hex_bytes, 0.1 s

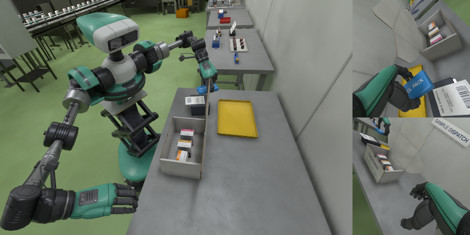R -205 495 180, 19 98 8, 93 -21 31, 68, tips 15 5 125, 21 88 125, 4 88 125, -12 89 122, -27 89 109. L 132 502 762, 18 98 3, -24 1 97, 52, tips 15 -13 124, 24 -79 126, 7 -79 125, -10 -42 56, -22 -42 51. Base. Camera 684, -5 68 73, 100 8 0

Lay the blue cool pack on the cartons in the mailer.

8008008008008008004BC8008008008008008008008008008008008008008008008F87ED7C57D37F37249E5800800800800800800800800800800800800800800800800800800
